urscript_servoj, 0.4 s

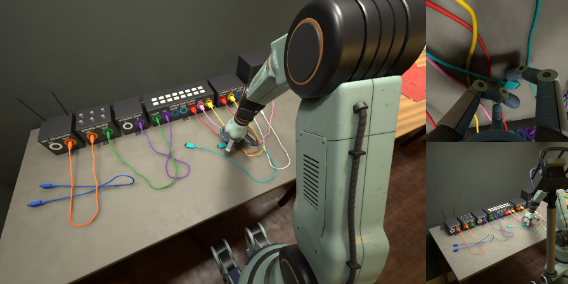R joints 15 19 113 27 40 -112, 420 -58 -1, 6 24 -97, 24 94 24, 35, tips 0 28 102, 21 12 133, -21 12 133. Torso joints 166. Base. Camera 48 180 589, 56 -25 -79, -41 -91 0
servoj([0.2693, 0.3377, 1.9761, 0.4732, 0.7009, -1.9629])
rq_move(192)
set_thumb([0.000, 0.028, 0.102])
set_index([0.021, 0.012, 0.133])
set_middle([-0.021, 0.012, 0.133])
set_torso([0.166])
set_base([0.000, 0.000, 0.0000])

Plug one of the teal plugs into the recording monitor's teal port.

servoj([0.2690, 0.3376, 1.9758, 0.4725, 0.7007, -1.9615])
rq_move(232)
set_thumb([0.000, 0.028, 0.101])
set_index([0.004, 0.002, 0.128])
set_middle([-0.004, 0.002, 0.128])
set_base([0.000, 0.000, 0.0001])
